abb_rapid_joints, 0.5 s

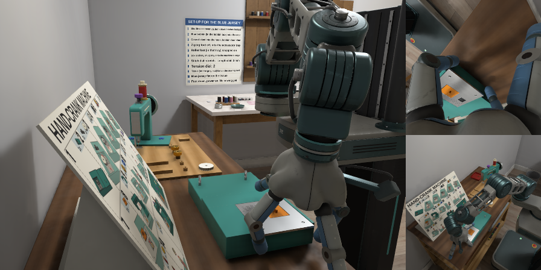R joints -7 -64 56 66 12 70 60, 403 432 37, 0 -21 -98, 100 0 0, 85, tips 0 -52 157, 123 0 139, 0 52 157, -123 0 139. Torso joints 580. Base. Camera 657 812 324, -26 -93 -26, -96 27 0
MoveAbsJ [-7.0,-63.8,55.6,65.7,11.7,69.8,60.0], vmax, fine, tool0;
g_MoveTo 85.3;
Set_thumb [0.0,-52.0,157.0];
Set_index [123.0,0.0,139.1];
Set_middle [0.0,52.3,157.2];
Set_ring [-123.4,0.0,138.7];
Set_torso [580.2];
Set_base [0.0,0.0,0.0];

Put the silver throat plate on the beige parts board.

MoveAbsJ [-5.0,-65.6,54.4,68.0,11.0,68.6,60.5], vmax, fine, tool0;
g_MoveTo 90.3;
Set_thumb [0.0,-55.2,157.3];
Set_index [124.5,0.0,137.7];
Set_middle [0.0,53.4,157.6];
Set_ring [-123.9,0.0,137.3];
Set_base [0.1,0.0,0.0];
